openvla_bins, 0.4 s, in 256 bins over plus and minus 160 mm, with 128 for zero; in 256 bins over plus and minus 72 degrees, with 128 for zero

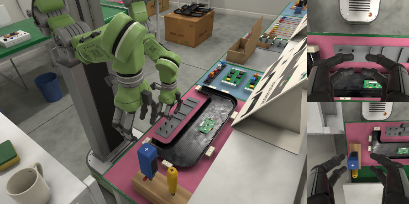R -41 66 581, 7 77 64, 60 -54 59, 60, tips 18 -38 147, 18 38 147, -18 38 147, -18 -38 147. L 72 54 927, 7 77 64, 60 -55 58, 23, tips 18 23 131, 18 -16 131, -18 -15 131, -18 15 131. Base. Camera 1477, -7 -77 -64

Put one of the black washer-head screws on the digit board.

128 128 128 128 128 128 122 128 128 128 128 128 128 128 128 128 128 128 128 105 133 137 128 128 128 27 128 124 128 128 128 128 128 129 128 128 128 128 128 128 128
